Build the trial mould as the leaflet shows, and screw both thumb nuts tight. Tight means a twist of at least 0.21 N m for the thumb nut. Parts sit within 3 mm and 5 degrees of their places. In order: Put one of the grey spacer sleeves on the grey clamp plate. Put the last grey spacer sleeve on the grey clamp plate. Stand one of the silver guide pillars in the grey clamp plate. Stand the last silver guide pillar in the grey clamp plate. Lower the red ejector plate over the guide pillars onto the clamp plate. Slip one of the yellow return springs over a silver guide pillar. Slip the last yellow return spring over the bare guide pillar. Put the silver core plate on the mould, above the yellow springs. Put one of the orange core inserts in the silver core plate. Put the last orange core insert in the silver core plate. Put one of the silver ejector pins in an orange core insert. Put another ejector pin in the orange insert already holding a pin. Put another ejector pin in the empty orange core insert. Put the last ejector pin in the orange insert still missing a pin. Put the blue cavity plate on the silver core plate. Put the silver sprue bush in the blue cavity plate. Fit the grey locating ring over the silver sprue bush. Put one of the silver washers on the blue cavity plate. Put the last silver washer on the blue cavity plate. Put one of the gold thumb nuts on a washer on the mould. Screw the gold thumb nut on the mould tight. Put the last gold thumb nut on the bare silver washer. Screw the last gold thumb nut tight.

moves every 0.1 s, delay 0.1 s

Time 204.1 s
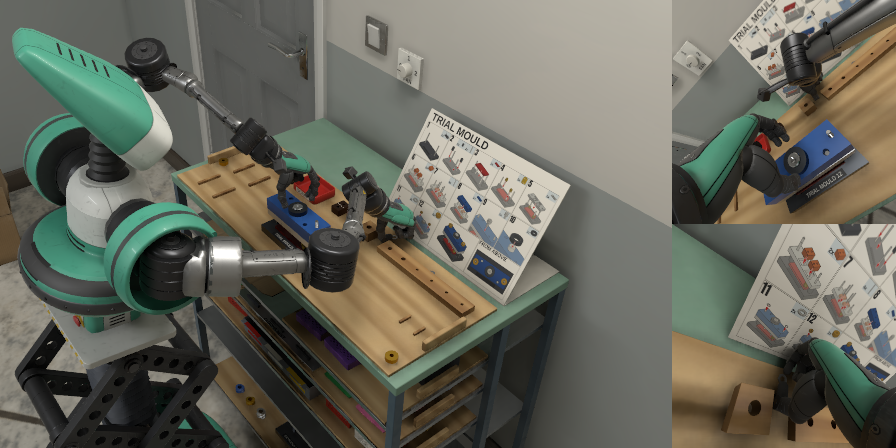C537 R538780599501600500592499538004t517533606i518560607m506543574r490540566l478539559e500717505 L481745595501600501416501446052t515487624i524420625m506419626r490460566l478461559e395681636

Rt500502500i500496500
Rt500499500i500499500
Rt501502499i501498499m500500498r500500498l501500499
Rt501502498i501497498m500500497r500500497l501500497
Rt501504498i501496498m500500497
R499501500i500496499m500500497r500500497
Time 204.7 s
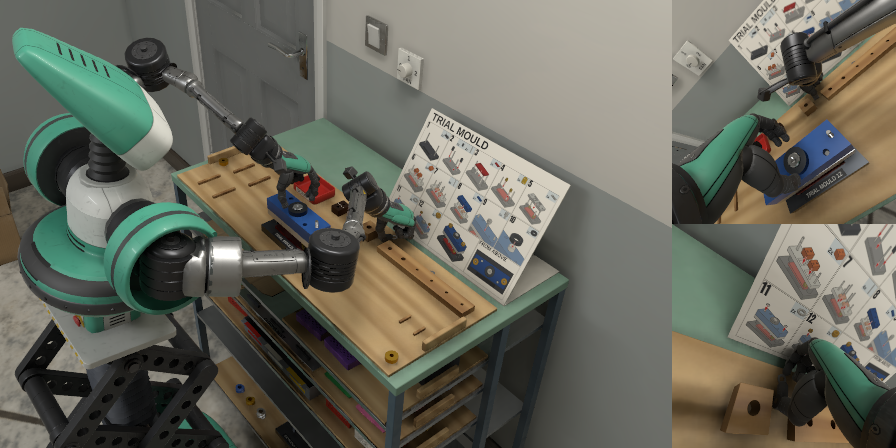C537 R538780599501600500592499538003t518533606i519558607m506544572r490540564l479539558e500716505 L481744595501600501416501446052t515487624i524420625m506419626r490460566l478461559e395681636

Rm500500497r500500497l500500498
Rm500500497l500501498
Rm500500497r500500497l500501498
L499500501t500497500i500503500m500503500
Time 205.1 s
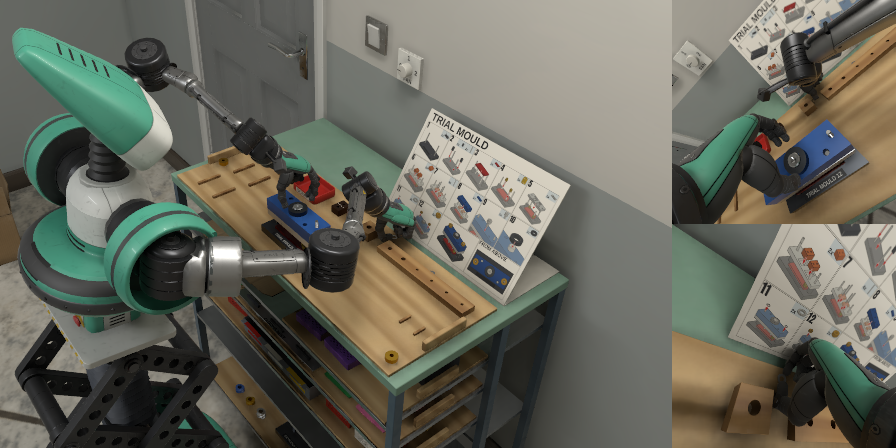C537 R538779599501600500592499538003t518533606i518559608m506544569r490540561l479539555e500716505 L481744595501600501416501446052t515487624i524420625m506419626r490460566l478461559e395681636

R500497500m500500497r500501498l500501498 L494499510t500495500i500505500m500506500
R500493500 L486498521t500495500
R500485500 L477497535t500495500i500504500m500505500
R499477500m500501499r499501499 L470499544i499502500m500502500e450507518
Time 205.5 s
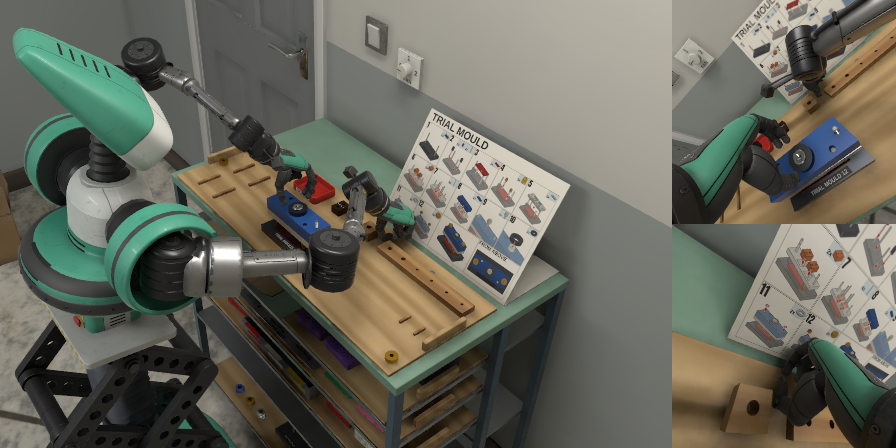C537 R538779599501600500592499538003t518534606i518558608m506544565r490541559l478541553e500716505 L478744599501600501416501446043t515483625i524424625m506424626r490460566l478461559e391681638

R499465500 L467504549t500493499i499504500m500504499r500500498l501500499e445510516
R497458500 L468509549t500499500i500501500m500501500r500500501l501500500e445512512
R486457502500499500500 L469512548r500500501
R471465504500498501500 L468515547499500501500m500499500
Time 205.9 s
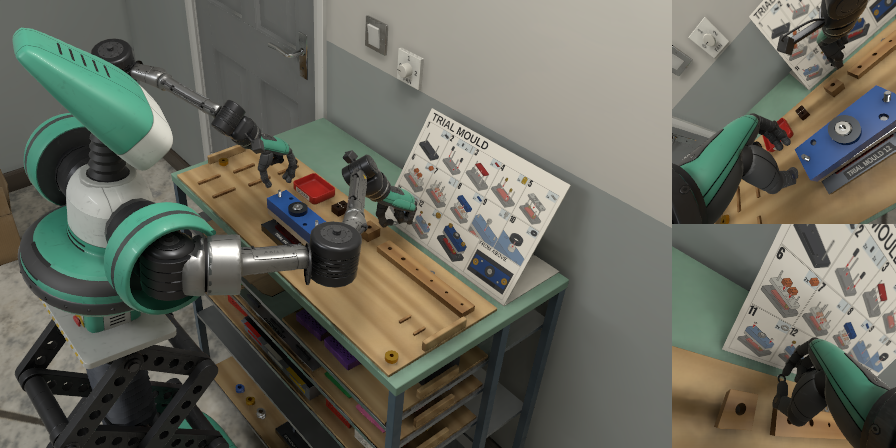C537 R538766599502600500592498538003t518534606i518559608m506544564r490542558l478541552e501711504 L466746618501600501416501446034t515477624i523428625m506428625r490460565l479461559e370685644

R457475506500498501500 L468515547i500499500m500499500
R448485507e499491505 L468515548
R443491508499498500500 L469515548
R443492508499497500500 L469515548
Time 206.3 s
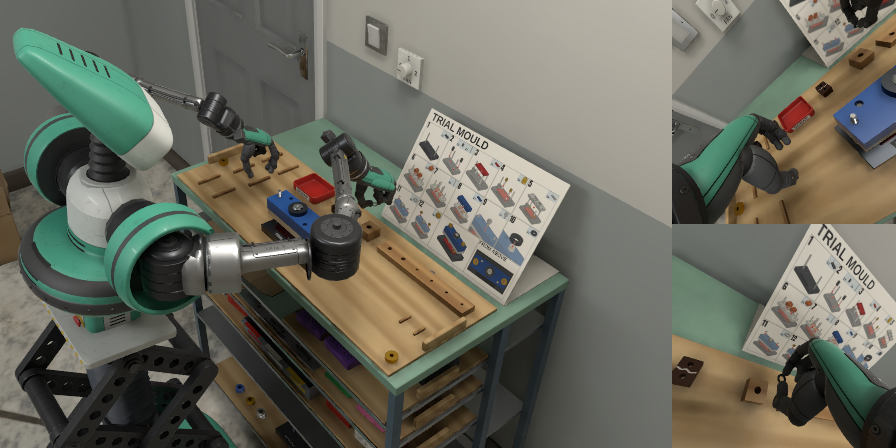C537 R523755601501600501592499540003t518534606i518559608m506545564r490542558l478541552e502707504 L453752637500600500416500446037t515479624i524427625m506427625r490460566l479461559e350694645

R443492508500497501500 L468516548
R443492508500498501500t499503499i501495497r500501499 L468515548500500500500
R442492508499498501500e492495522 L468515547
R443492508499498501500e490494525 L469515547
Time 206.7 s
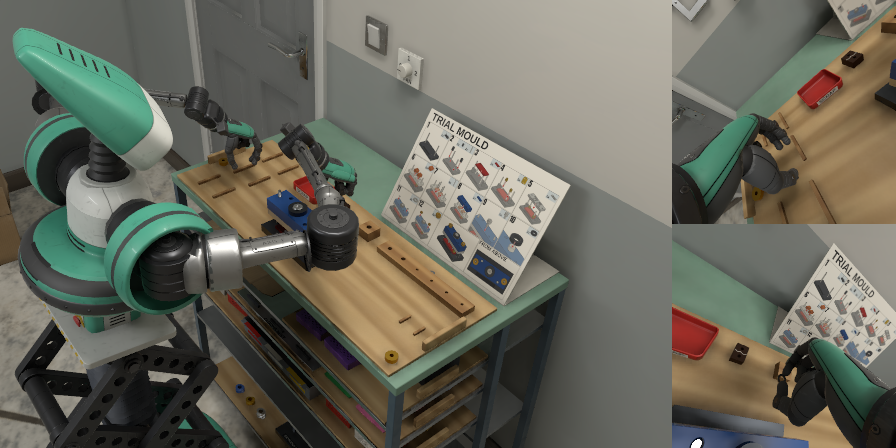C537 R500752604501600501590499543003t518534606i518558608m506545564r490542558l478541552e500706510 L440758657500600500416500446037t515479625i524427625m506427625r490460566l479461559e335700641

R446492507500498501500e489495525 L469515547
R451493506500498501500i501497498 L471514545500500500500
R460494505499498500500t500503498m500500501r500500501 L477511536
R471495504499498500500t500502499l500500501 L484508525
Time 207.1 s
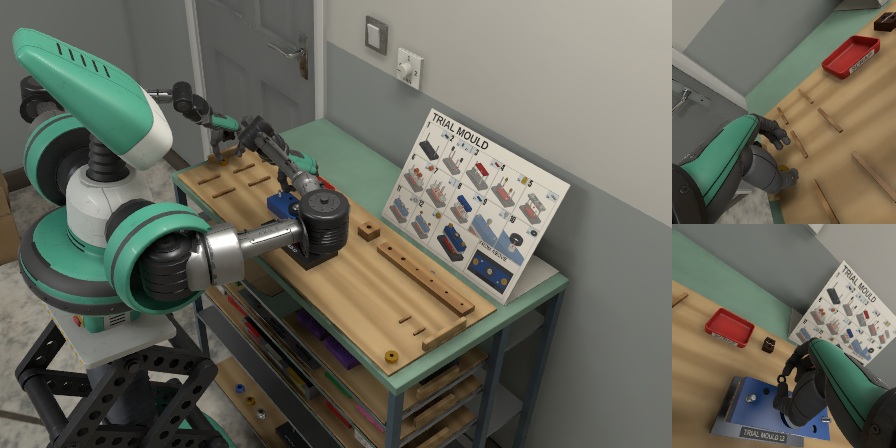C537 R478748607500600501589500546003t517533607i518558608m506545564r490542557l478541552e496704519 L428765676500600500416500446037t515479625i524427625m506427625r490460566l479461559e327704638

R482497502i500498499m500500502r500499502 L491504513
R490499500m500499502l501499502
Rr500499502
R499500500
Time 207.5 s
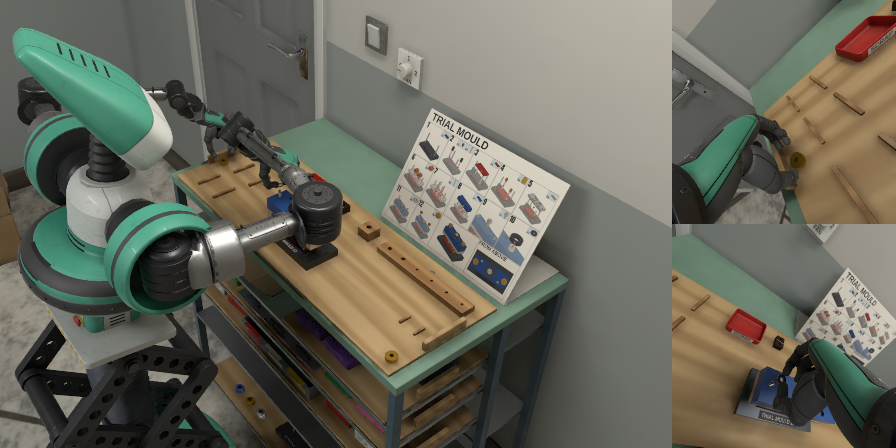C537 R469747608500600500588500547003t517533607i518558608m506544566r490542559l478541554e493704524 L423767683500600500416500446037t515479625i524427625m506427625r490460566l479461559e326704637

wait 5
R500499500
hold
hold
L501500499
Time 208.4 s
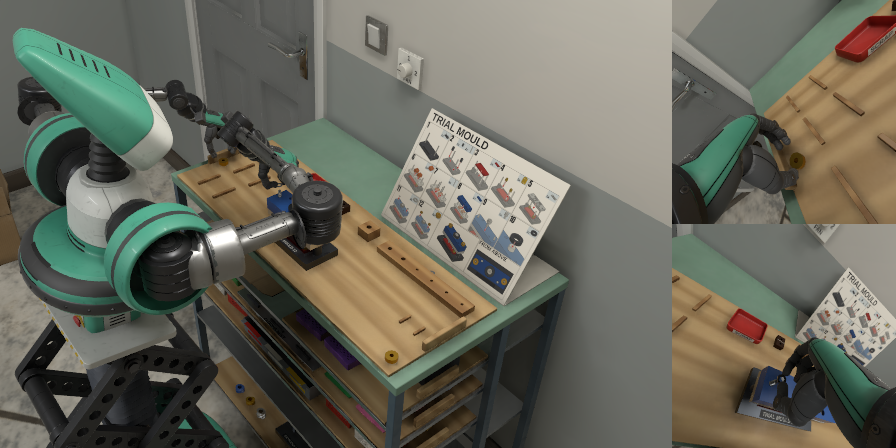C537 R468747609500600500588500547003t517533607i518558608m506543567r490541560l479540555e493704524 L423767683500600500416500446037t515479625i524427625m506427625r490460566l479461559e326704637

hold
hold
hold
R500501500501500501500
R499503500501500504500
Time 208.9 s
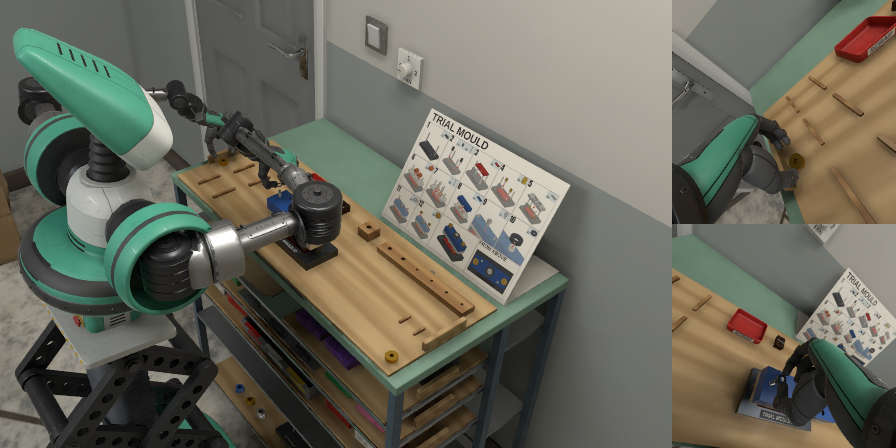C537 R468747609500600500588500547003t517533607i518558608m506543567r490541560l479540555e493704524 L424767683500600500416500446037t515479624i524427625m506427625r490460566l479461559e327704637

R499505500502500506500
R499505500
R500506499
R500506499
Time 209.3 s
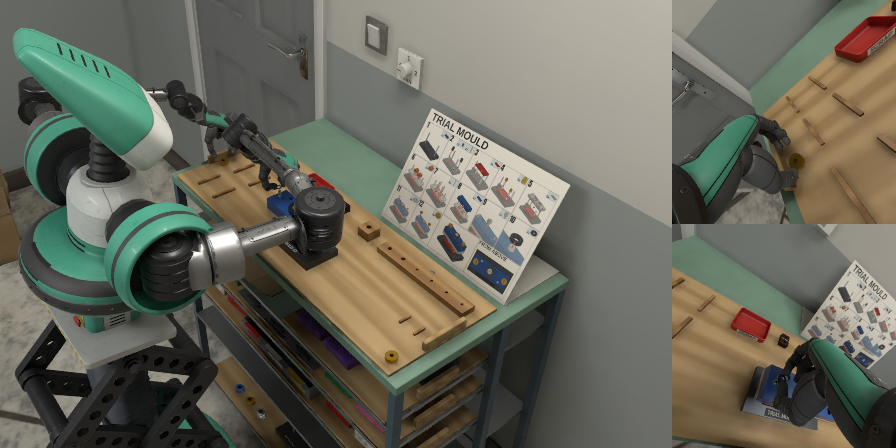C537 R468749609494600502588504547003t517533607i518558608m506543567r490541560l479540555e494706523 L424767683500600500416500446037t515479625i524427625m506427625r490460566l479461559e327704637

R502506499
R503505499
R502504500
R500503500
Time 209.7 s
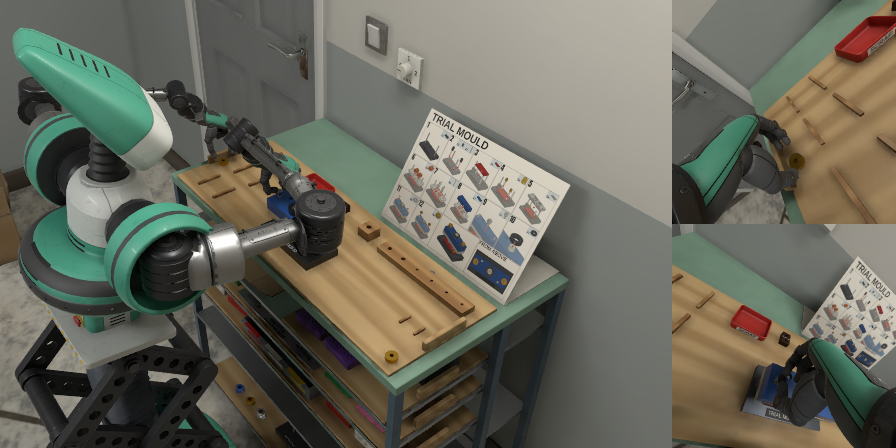C537 R468751608494600502588504547003t517533607i518558608m506543567r490541560l479540555e495707522 L424767683500600500416500446037t515479624i524427625m506427625r490460566l479461559e327704637

R499504500
R500505500
R500506500
R500506499
